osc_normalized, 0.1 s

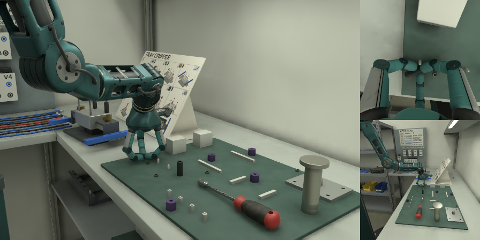R 476 -106 5, 0 0 -100, -88 -47 0, 9, tips 0 -15 136, 8 4 135, -12 7 136. Base. Camera -393 -400 361, 94 21 -26, 22 -98 0

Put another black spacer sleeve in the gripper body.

[0.000, 0.000, 0.000, 0.000, 0.000, 0.000, 1.00, 0.000, 0.000, 0.000, 0.000, 0.000, 0.000, 0.000, 0.000, 0.000, 0.000, 0.000, 0.000]
